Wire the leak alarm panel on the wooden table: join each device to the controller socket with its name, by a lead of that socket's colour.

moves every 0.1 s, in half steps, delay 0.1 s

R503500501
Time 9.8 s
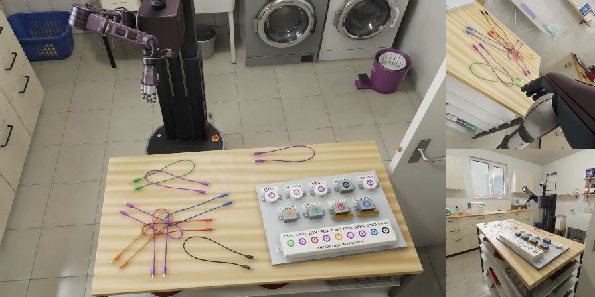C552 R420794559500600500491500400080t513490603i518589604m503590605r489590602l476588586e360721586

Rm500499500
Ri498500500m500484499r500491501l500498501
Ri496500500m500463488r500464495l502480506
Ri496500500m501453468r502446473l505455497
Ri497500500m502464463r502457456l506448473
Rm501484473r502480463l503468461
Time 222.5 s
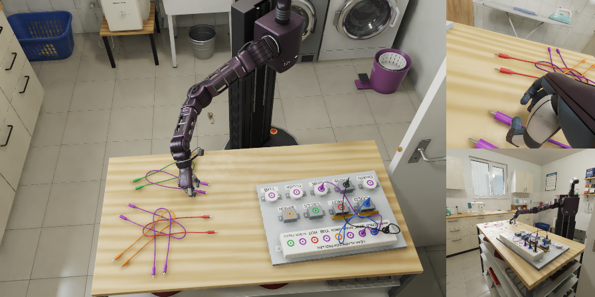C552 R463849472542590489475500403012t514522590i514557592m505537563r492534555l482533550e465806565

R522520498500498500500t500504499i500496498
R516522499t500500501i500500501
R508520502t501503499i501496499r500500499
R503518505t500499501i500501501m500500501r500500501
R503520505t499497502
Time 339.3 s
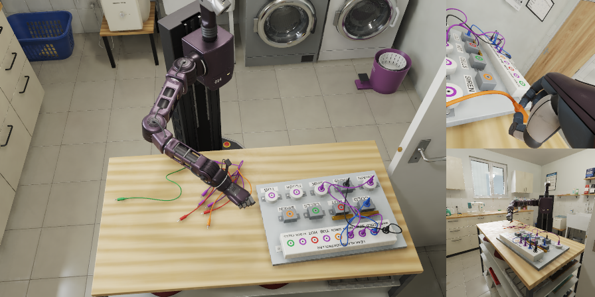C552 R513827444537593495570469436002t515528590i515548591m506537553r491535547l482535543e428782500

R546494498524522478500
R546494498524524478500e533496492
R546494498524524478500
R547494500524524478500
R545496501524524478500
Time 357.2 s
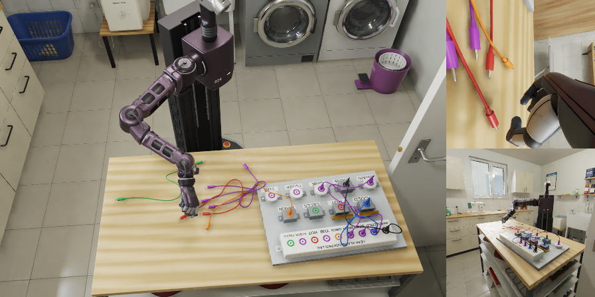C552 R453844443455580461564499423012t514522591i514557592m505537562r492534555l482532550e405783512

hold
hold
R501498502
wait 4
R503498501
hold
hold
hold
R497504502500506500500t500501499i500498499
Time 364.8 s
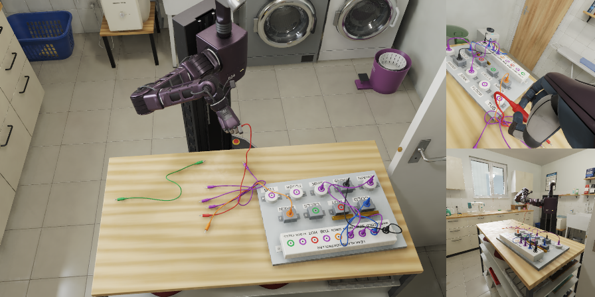C552 R507782496529595513541500409001t515528590i515548591m505538552r492537547l482535543e420765519

B525559500
B525559500
B525558500
B524555501
B521549501
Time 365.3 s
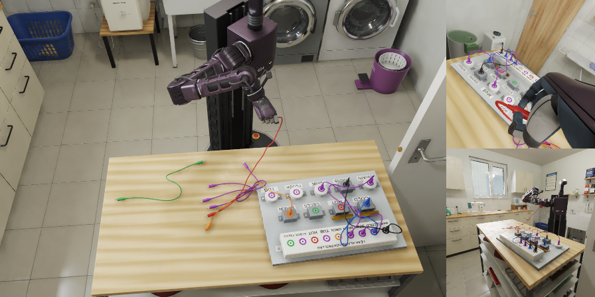C552 R540782507529595513541500409001t515528590i515548591m505538552r492537547l482535543e452765530

B518541500
B514531500
B510521500
B505510500
hold
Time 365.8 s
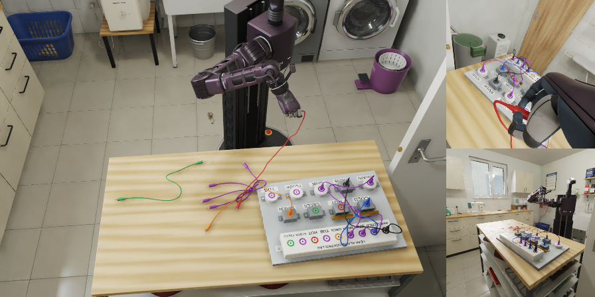C552 R559782514528595513541500409001t515528590i515548591m505538552r492537547l482535543e473766537

hold
hold
hold
hold
hold
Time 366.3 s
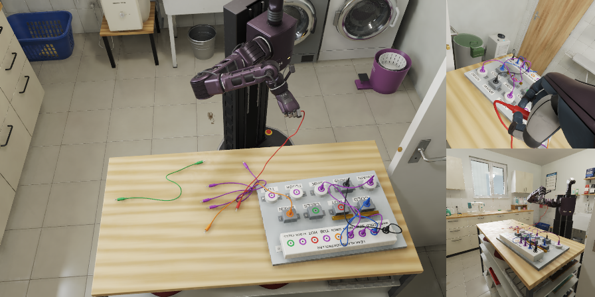C552 R558782514529595513541500409001t515528590i515548591m505538552r492537547l482535543e473766537

hold
hold
hold
R507508503503498501500
R511520503505496504500
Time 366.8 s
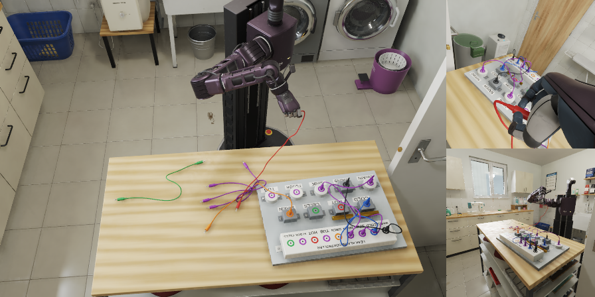C552 R559782514529595513541500409001t515528590i515548591m505538552r492537547l482535543e474766537

R514532501506492506500
R517540501506486506500
R520546502503478505500
R520548502499470506500
R520548502496464505500
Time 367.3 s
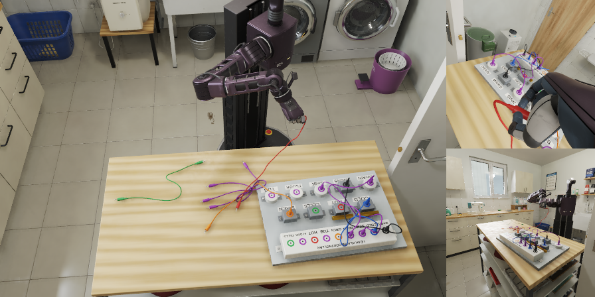C552 R562791514522595520551506414001t515528590i515548591m505538552r492537547l482535543e475766536

R521546504495462503500
R519542505492462502500
R518542503489462502500
R517542504489462502500
R518542506488462500500
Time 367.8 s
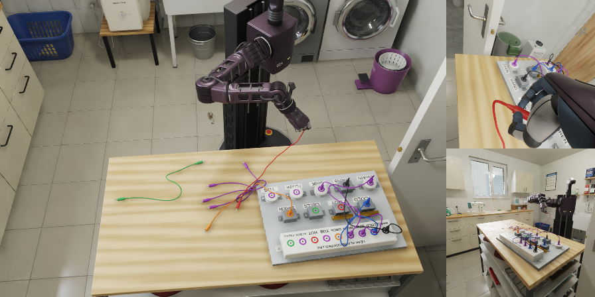C552 R566803514513597520576503435001t515528590i515548591m505538552r492537547l482535543e477768534

R518542506487462498500
R517542504487462498500t499506497
R517542504487464498500
R518542506487464498500
R518542506487462498500e514514489
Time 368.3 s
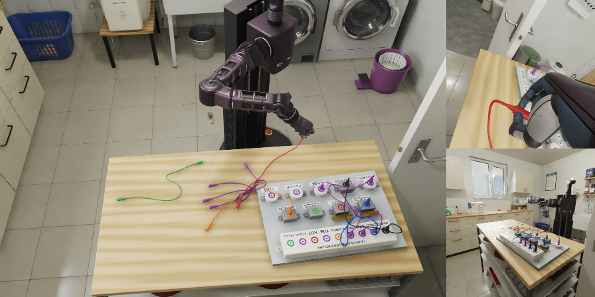C552 R570813515508599513593498463001t514528590i515548591m505538552r492537547l482535543e480769532

R517542504488462500500
R517542504488462500500
R517542504487462498500t501508497i502492495
R518542506487462498500t501510496i502490494
R517542504487462498500t501508497i502492495
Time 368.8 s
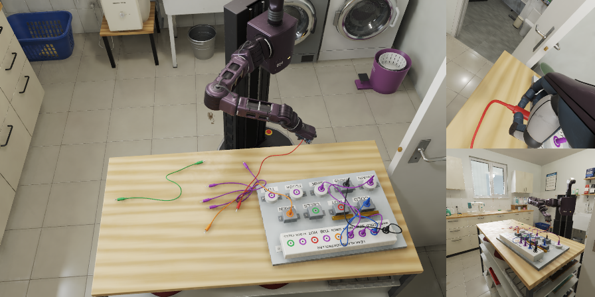C552 R574824515505600505600495495001t514529590i516548591m505538552r492537547l482535543e485771529

R518542506487462498500t501509496i501490494
R517542504487462498500t501508497i501491495
R515542502487462498500t501510496i500490494
R514542501487462498500t501506497i500493496
R513542499487462498500e530512488
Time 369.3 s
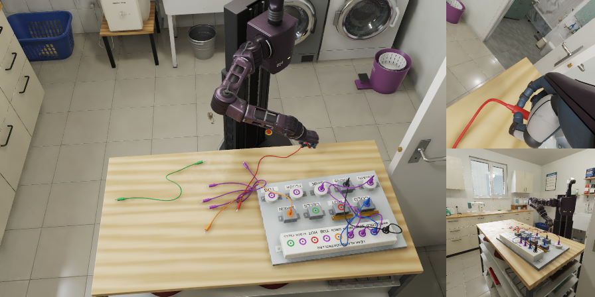C552 R578835515507600496596495528001t514529590i516548592m505538552r492537547l482535543e492774526

R514540496487462498500t501508496i502491495
R514540492486464499500t500506497i501493496
R513540490488466500500t500507497i501492495
R511536491490470499500t501506497i501493495
R509532492493478500500t501507497
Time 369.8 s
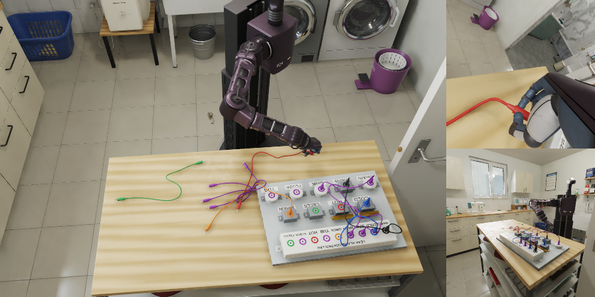C552 R581845513509599489583498556001t514529590i515548592m505538552r492537547l482535543e500778523

R506524494494486499500t501506497
R505514497497492499500i501493496
R502506499
R500502500498500501500
hold
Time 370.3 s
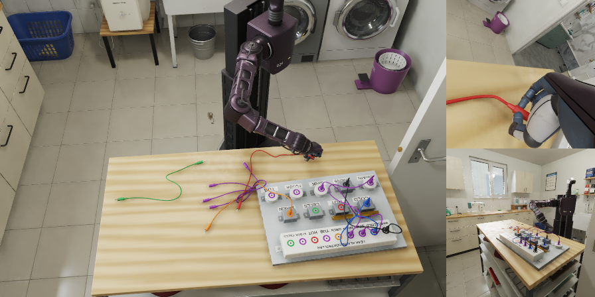C552 R583850511511599487577500564001t515528590i515548591m505538552r492537547l482535543e504782522

hold
R503504501
R505510497
R509516495
R510520494
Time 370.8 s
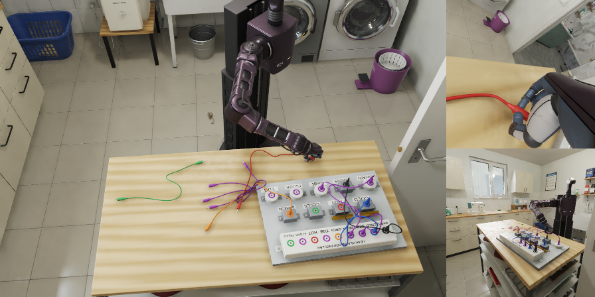C552 R583851510511599487577500563001t515528590i515548591m505538552r492537547l482535543e505782522

R510518494
R507514496
R503506498
hold
Rt501507497
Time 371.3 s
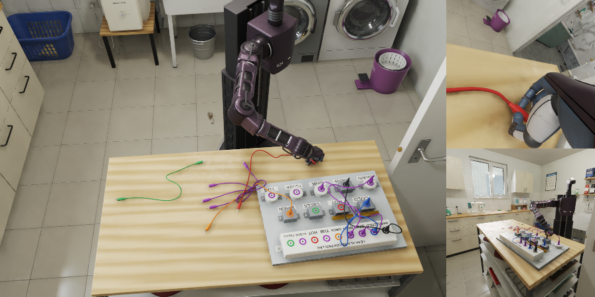C552 R585854509511599487577500563001t515528590i515548591m505538552r492537547l482535543e508784521

hold
hold
Rt500503499i501496498
Rt499500500i500499500
Rt500498500i500502500
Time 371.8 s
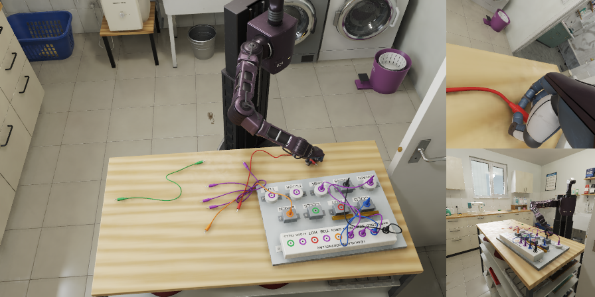C552 R585854509511599487577500563002t515528590i515548591m505538552r492537547l482535543e508784521

Rt500496500i499504500
Rt500493500i499509499m500499502r500500501l500500501
Ri499508500m500499506r500497503l501498503
Rt500498500i499505500m500498506r500499504l500498504
Rm500499506r500498506
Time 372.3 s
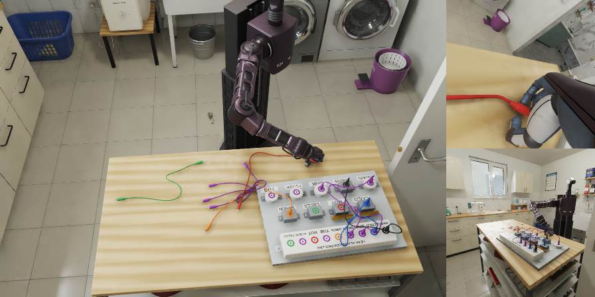C552 R584855509511599487577500563012t514521590i514556591m505536556r492535549l482534544e508785521

Rm500500505l501499503
Rr500499504l501500503
R501496502m500501502l500500503
R501492502499500498500l500500501
R499486503495500496500r500500501l500500501
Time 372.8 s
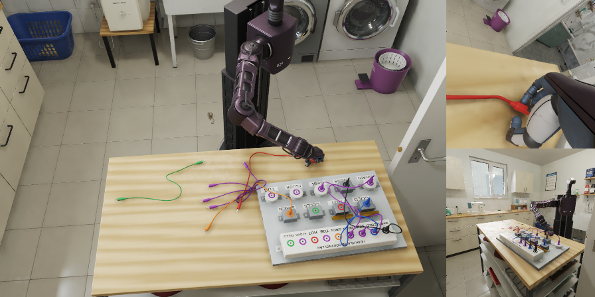C552 R585854509511598487577500563012t514522590i514557591m505536562r492534555l482533549e508784521

R500482504490498492500e485486502
R499482506484496486500
R499484506479496480500
R497490507474496476500
R498492504473496475500
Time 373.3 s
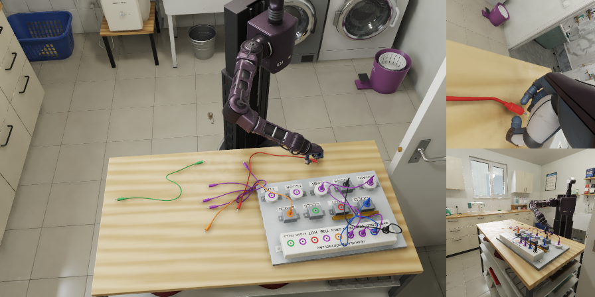C552 R585851509522594475576499565012t514522590i514557591m505536562r492534555l482533550e503782522

R498492504473494475500
R499492506471494476500
R499492506471494476500
R499494506474496476500
R498496504479496480500
